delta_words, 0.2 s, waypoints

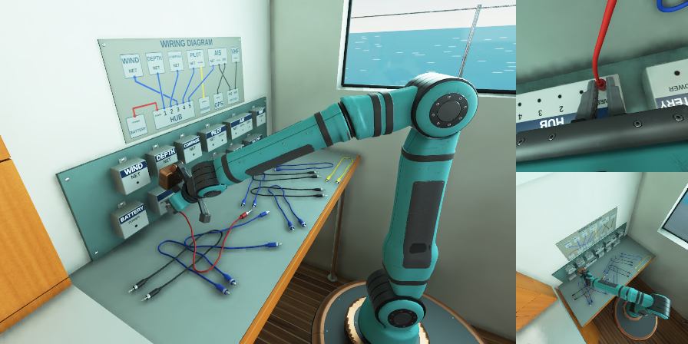R -289 466 717, -66 64 39, -51 0 -86, 14. Camera 531, -2 44 90, 100 4 0

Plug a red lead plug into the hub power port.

R left 15 down 2 away 9 tipaway 0 close 14
